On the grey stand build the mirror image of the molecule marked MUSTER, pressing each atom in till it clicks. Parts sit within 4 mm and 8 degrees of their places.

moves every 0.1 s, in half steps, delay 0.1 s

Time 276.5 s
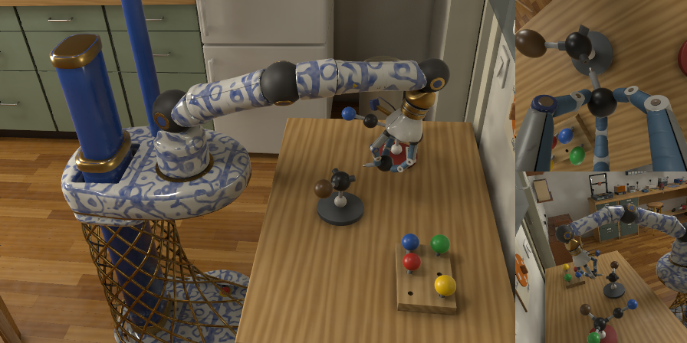C537 R564715528466594506589530534033t500478645i522513645m478513645e504650523

R488522496496492494500e484496472
R488520498498494496500
R486514500498496498500
R486508502t500532480i458476465
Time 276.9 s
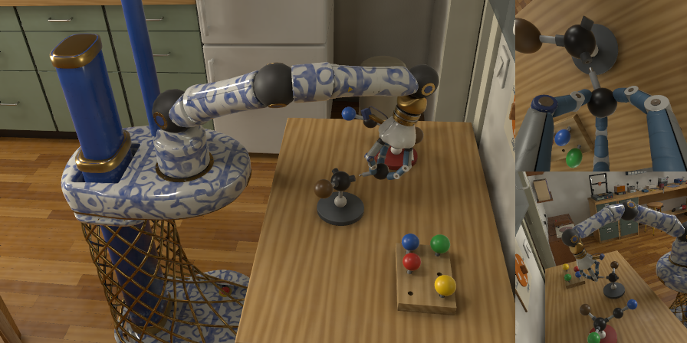C537 R561720527470595501588527539033t500478645i522513645m478513645e500649518

R488504502
R490502502
R492502500
hold
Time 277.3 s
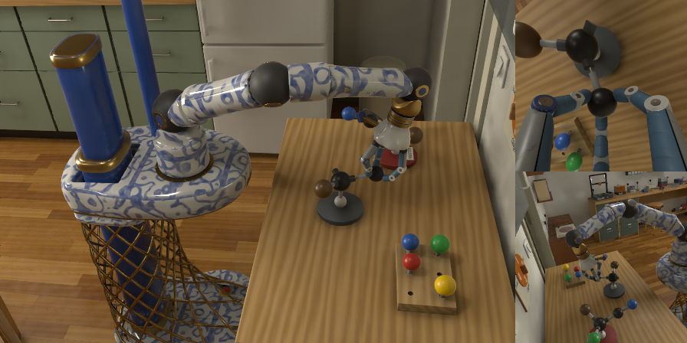C537 R559721528471596500588527540033t500478645i522514645m478513646e498647516

hold
hold
R498500500
R494502500m542477465
R490504502500500498500
